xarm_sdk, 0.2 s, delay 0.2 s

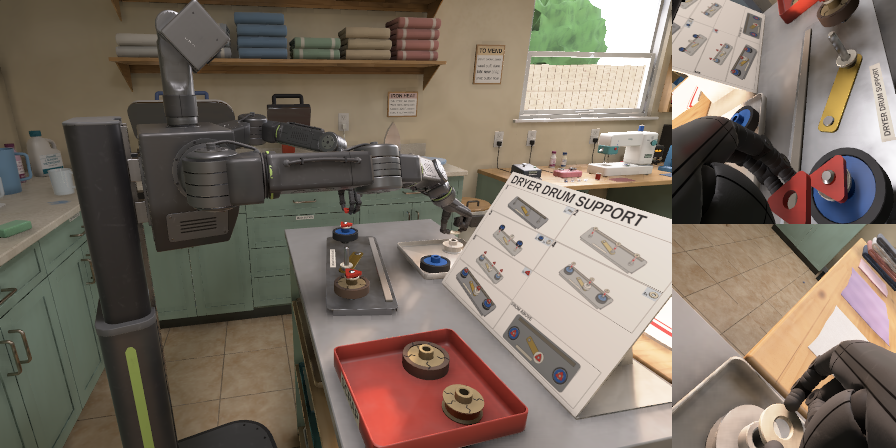R 729 -111 54, 0 0 -100, 98 -18 0, 14, tips 14 20 91, 14 57 91, 6 38 53, -9 35 47, -19 35 43. L 493 86 111, 0 0 -100, -13 99 0, 29, tips 13 -19 104, 19 -61 105, 5 -61 105, -9 -36 47, -18 -35 43. Base. Camera -36 -900 434, 42 85 -31, 90 -45 -1
right.set_servo_cartesian([729.4, -110.6, 54.3, 180.0, 0.1, 79.9])
right.set_gripper_position(152)
right.move_thumb(14.3, 20.3, 90.7)
right.move_index(14.2, 57.1, 91.4)
right.move_middle(5.7, 37.5, 53.0)
right.move_ring(-8.9, 35.5, 46.9)
right.move_little(-18.5, 35.4, 42.7)
left.set_servo_cartesian([492.7, 85.6, 110.6, -180.0, 0.0, -172.4])
left.set_gripper_position(306)
left.move_thumb(12.8, -19.1, 104.5)
left.move_index(19.3, -60.7, 105.3)
left.move_middle(5.3, -60.7, 105.2)
left.move_ring(-8.7, -35.9, 47.3)
left.move_little(-18.4, -35.1, 43.1)
base.move(0.0, 0.0, 0.0)

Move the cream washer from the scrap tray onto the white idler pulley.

right.set_servo_cartesian([729.1, -110.9, 34.0, 179.9, 0.0, 79.9])
right.set_gripper_position(0)
right.move_thumb(14.4, 24.7, 89.0)
right.move_index(15.3, 51.5, 89.6)
right.move_middle(5.7, 37.5, 52.9)
right.move_ring(-9.1, 35.6, 46.6)
right.move_little(-18.2, 35.5, 42.8)
left.set_servo_cartesian([493.0, 85.8, 110.4, -180.1, 0.0, -172.4])
left.set_gripper_position(148)
left.move_thumb(13.3, -29.0, 102.5)
left.move_index(19.1, -54.7, 104.3)
left.move_middle(5.2, -56.7, 104.2)
left.move_ring(-8.8, -36.1, 47.1)
left.move_little(-18.1, -35.1, 43.2)
base.move(0.1, 0.1, 0.0)
